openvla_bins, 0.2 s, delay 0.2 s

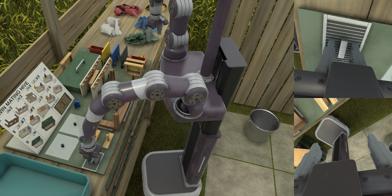R 45 -386 1488, -3 68 73, 62 -57 55, 94. L -279 316 1230, -3 69 73, -96 -22 17, 32. Base. Camera 1151, 3 -68 -73

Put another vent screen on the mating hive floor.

128 128 128 128 128 128 255 128 128 128 128 128 128 0 128 128 128
